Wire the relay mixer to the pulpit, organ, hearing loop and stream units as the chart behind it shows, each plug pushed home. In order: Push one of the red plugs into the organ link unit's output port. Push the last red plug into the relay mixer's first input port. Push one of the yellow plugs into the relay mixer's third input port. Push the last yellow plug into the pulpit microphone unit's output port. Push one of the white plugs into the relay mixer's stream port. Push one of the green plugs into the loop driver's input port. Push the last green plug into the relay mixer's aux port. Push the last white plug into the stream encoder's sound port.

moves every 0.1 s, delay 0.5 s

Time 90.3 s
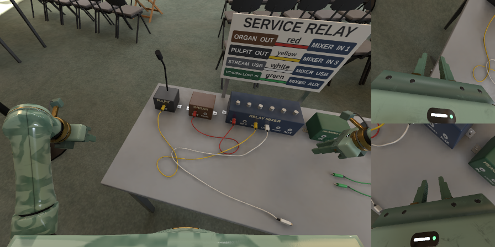C552 R629635320470591527571503570028e632570236 L412622326502592539600498500030e417612245 E500552

R505521493
R499516498
R499509500
hold
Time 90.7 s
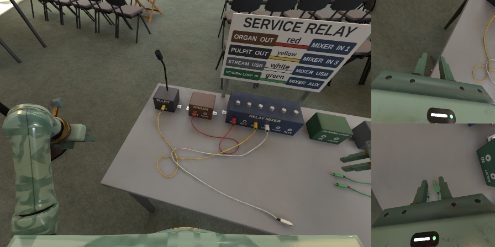C552 R646640306459590512533503594028e630572242 L412622326502592539600498500030e417612245 E500552

hold
R500500500
hold
hold
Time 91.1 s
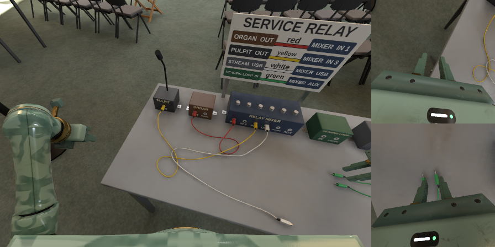C552 R649647303458590508525503597028e628576246 L412622326501592539600498500030e417612245 E500552

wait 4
R501500500501499500500
R502502502502499500500
R502504503502499500500
R502504503
R502504503502499499500
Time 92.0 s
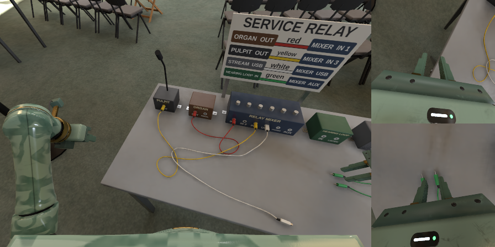C552 R649648304459591508525503597028e628576246 L412622326501592539600498500030e417612245 E500552

R502505501
R501505500
R500505500
R500505500
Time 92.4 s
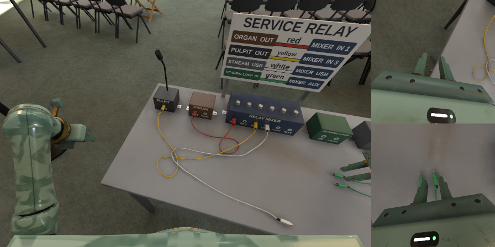C552 R650649305458590509524501597028e627577249 L412622326501592539600498500030e417612245 E500552

R500505500
R500505500
R500505500
R500506499
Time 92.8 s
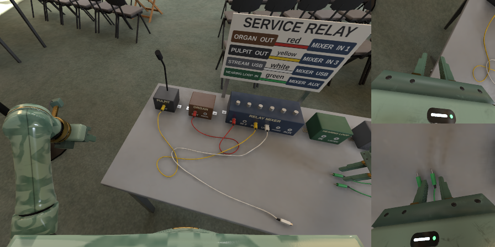C552 R650652305459591510523499597028e626578250 L412622326501592539600498500030e417612245 E500552

R500506499
R500505500
R500500499500500500472
hold
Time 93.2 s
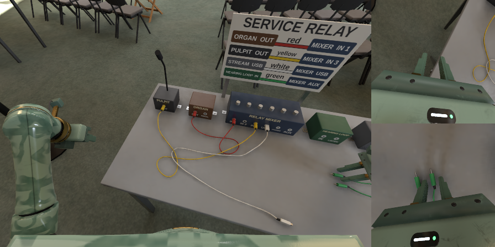C552 R650654305459591510523499597028e625578252 L412622326501592539600498500030e417612245 E500552

hold
hold
hold
hold
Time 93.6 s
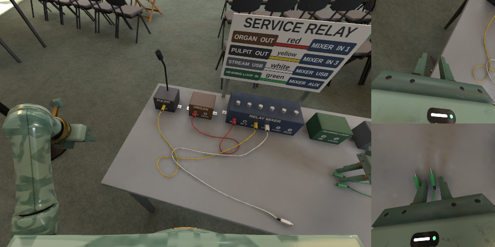C552 R650655305459591510523500597011e624579253 L412622326502592539600498500030e417612245 E500552

R499500499
hold
hold
hold
R500487500
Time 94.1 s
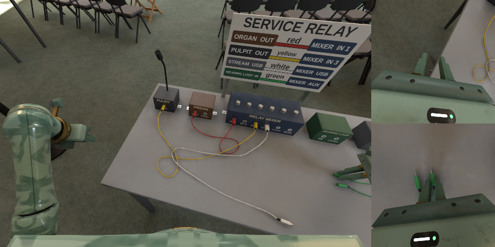C552 R650655305459591510523499597011e624579252 L412622326501592539600498500030e417612245 E500552

R500474500500501500500
R499465503500508500500
R496464507500517501500
R493474510500525501500
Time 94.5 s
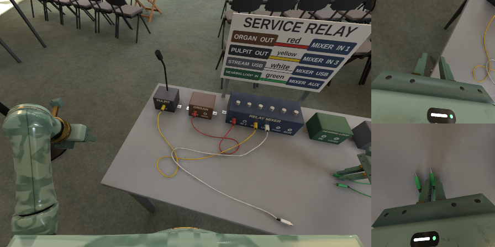C552 R650654305459591510523500597011e624579252 L412622326501592539600498500030e417612245 E500552

R492487513501530500500
R492495514501533500500
R493498513501534500500
R494501513501533500500
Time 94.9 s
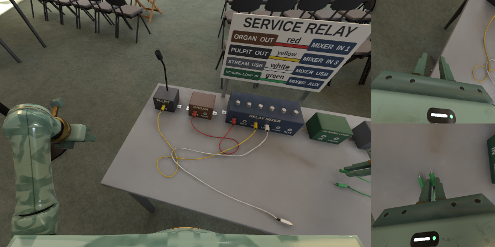C552 R650642306461591515536500593011e630573241 L412622327501592539600498500030e417612245 E500552

R494503513501533500500
R495503512501534500500
R495503513501534500500
R496504514501533500500
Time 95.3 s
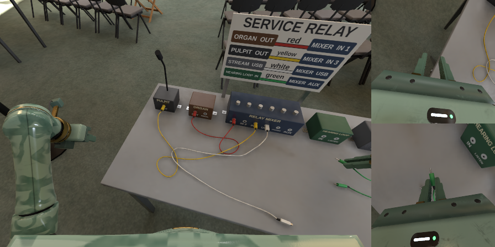C552 R646638312473591532575500566011e632569231 L412622326501592539600498500030e417612245 E500552

R497506516500533501500
R500508520500529501500
R502509524501523500500
R504508523500513499500
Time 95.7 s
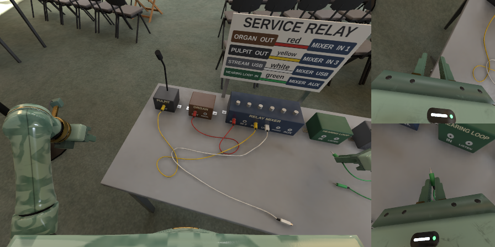C552 R644640318494591542599499515011e633566228 L412622327501592539600498500030e417612245 E500552

R505507520500505500500
R504505514
R502503507
R500501502
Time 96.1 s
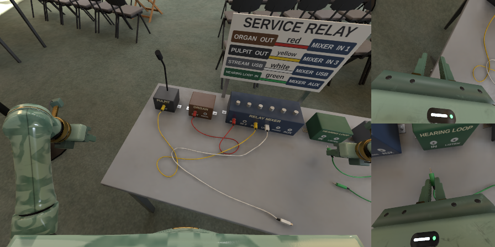C552 R644643326508591541598501479011e631572234 L412622326501592539600498500030e417612245 E500552

hold
hold
hold
hold
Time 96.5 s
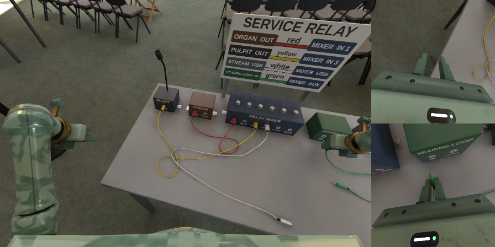C552 R645646333510591541597501475011e627577241 L412622326501592539600498500030e417612245 E500552

R501499501
R503499502
R504499503
R504499503500501499500
R505500503
R505500503
R504499503
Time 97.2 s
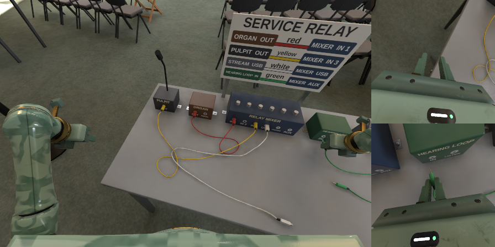C552 R645646333510591541597501475011e627578242 L412622326501592539600498500030e417612245 E500552

R503499503
R502499505
R501500505
R502500505
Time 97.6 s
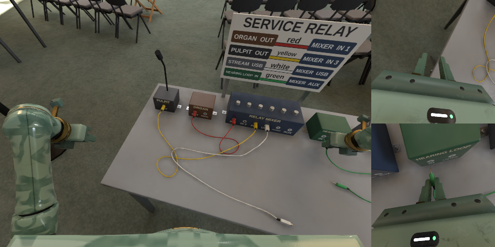C552 R647646335511591541597500474011e627578244 L412622326501592539600498500030e417612245 E500552

R502499505
R501499505
R502498506500500500500
R502499507
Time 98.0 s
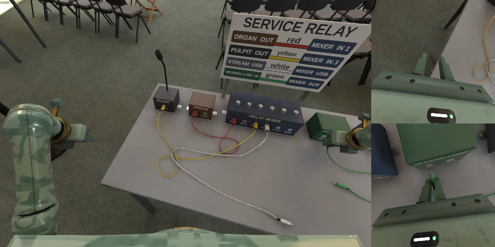C552 R649646337511591541597500474011e626579246 L412622326501592539600498500030e417612245 E500552

R503499507
R503499507
R504499508
R504499510
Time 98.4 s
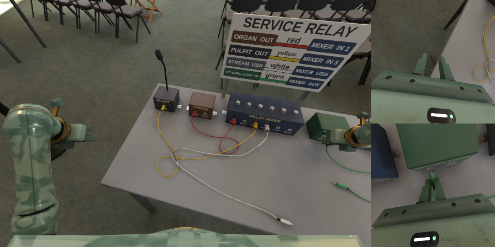C552 R649646339511591540597500475011e625580249 L412622327501592539600498500030e417612245 E500552

R504499511
R504499511
R505499512
R506498514
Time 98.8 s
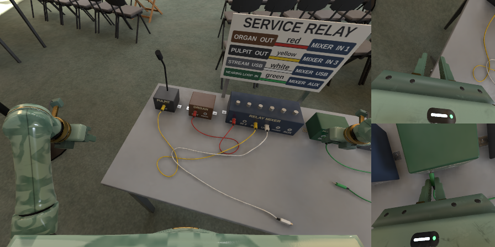C552 R650646341510591539597500475011e624580252 L412622327502592540600498500030e417612246 E500552

R506498516
R501502501500500500500
hold
hold
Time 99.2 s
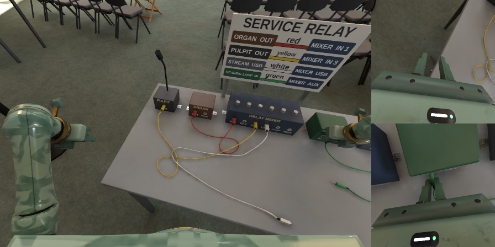C552 R650646342510592538597500475011e623581255 L412622327502592540600498500030e417612246 E500552

hold
hold
hold
hold
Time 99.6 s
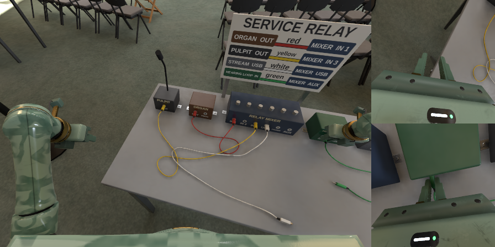C552 R650646342510592537597500475011e623580254 L412622326501592539600498500030e417612245 E500552

R499502498
hold
hold
hold
R499501498498499501517
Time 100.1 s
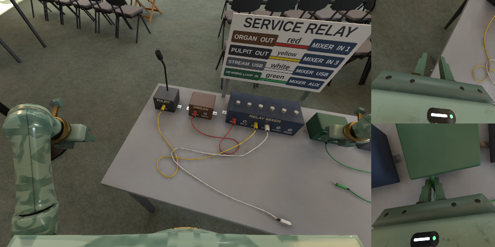C552 R650646342510592538597500475011e623581254 L412622326502592539600498500030e417612245 E500552

R499499497496499501500
R499488494
R498478488499498501500
R497471478500492501500
R496471470501484501500
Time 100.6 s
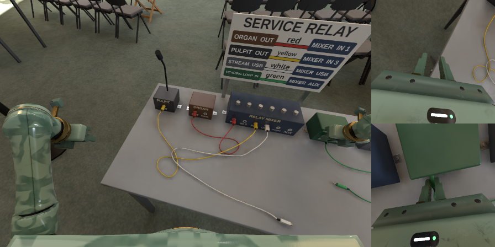C552 R650646342510592538597500475016e623581254 L412622326501592539600498500030e417612245 E500552

R495481464501475501500
R494491463500469502500e513475466
R495497464500467502500e507485473
R496501464501467502500e502496476
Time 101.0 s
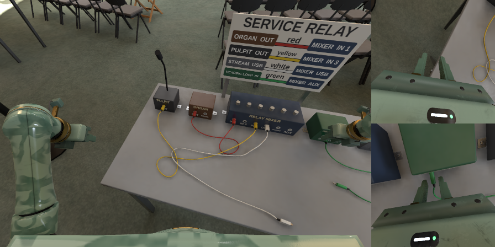C552 R649640338507593535598500478028e628575248 L412622326502592539600498500030e417612245 E500552

R496503463501467502500
R497505463500467502500
R498507462500467502500
R498509462500467502500
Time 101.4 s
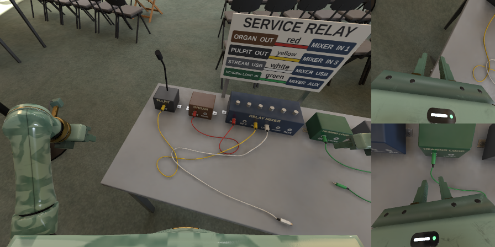C552 R647633323493593536599501516028e634565233 L412622327502592539600498500030e417612245 E500552

R498514466500471502500
R498519472500477502500
R499521484500486501500
R500520494
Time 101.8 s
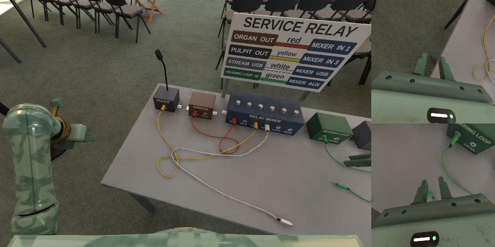C552 R646635307474592530579503561028e633567226 L412622326502592539600498500030e417612245 E500552

R500514498
R500508499
R500503500
R500501500
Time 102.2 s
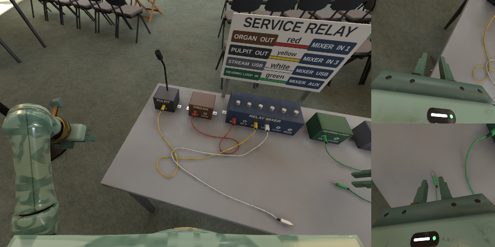C552 R646642294462591518550503587028e631571225 L412622326502592539600498500030e417612245 E500552

hold
hold
hold
hold
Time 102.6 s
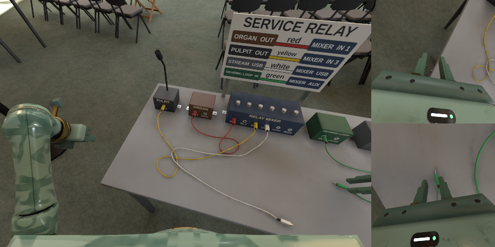C552 R646647293462591517548503588028e630573226 L412622326501592539600498500030e417612245 E500552

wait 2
R500500500
R501502502501500500500
R502504503502500500500
R502504503503500500500
R502504503502500499500
R501505502
R500505500
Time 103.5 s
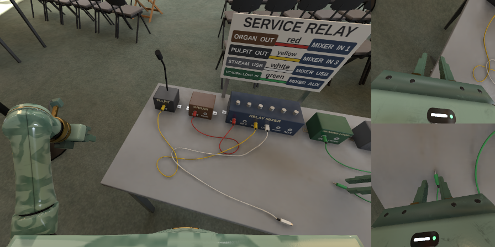C552 R646648293462591517548503588028e630574226 L412622326501592539600498500030e417612245 E500552

R500505500
R500506500
R500506500
R500505500
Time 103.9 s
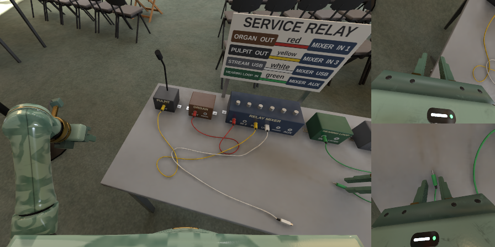C552 R647650295463591520548500588028e629576227 L412622326501592539600498500030e417612245 E500552

R500505499
R500505499
R500505500
R500505500
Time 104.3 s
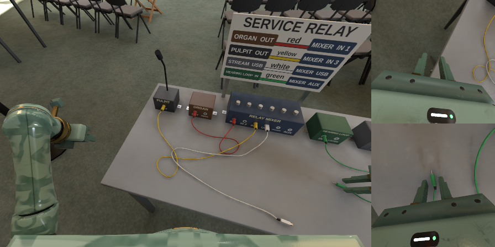C552 R647652295463591520548500588028e628577228 L412622326501592539600498500030e417612245 E500552

R500500499
hold
hold
hold
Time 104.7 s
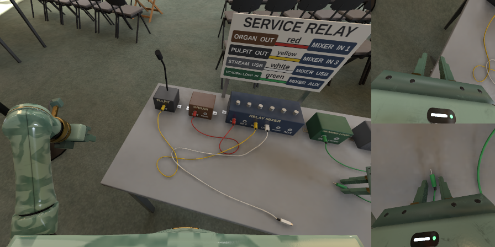C552 R647655295463591520548500588027e627579229 L412622326501592539600498500030e417612245 E500552

hold
hold
R500500500500500500472
R500499500
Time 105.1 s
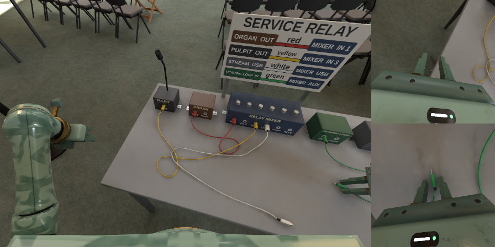C552 R646655294463591520548500588028e627579229 L412622326501592539600498500030e417612245 E500552

hold
hold
hold
hold
hold
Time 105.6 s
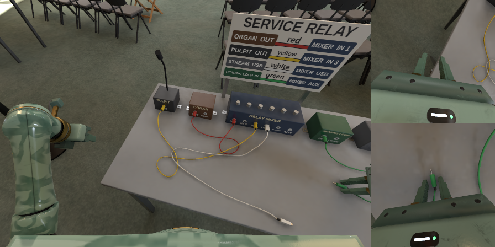C552 R647655294463591520548500588011e627579229 L412622326501592539600498500030e417612245 E500552

hold
R500486500
R499473501500501500500
R492466507500508500500
R483465516501516500500
R473475525500524501500
R467488531500531501500
R466497534501534500500
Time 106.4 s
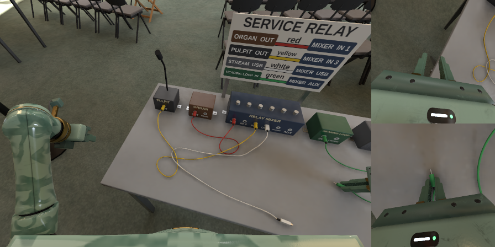C552 R647650295463591520548500588011e629575226 L412622326501592539600498500030e417612245 E500552

R467501534501534500500e500502506
R467503533501534500500e499507515
R467505534501535500500e495515521
R469506535501534500500e487529527
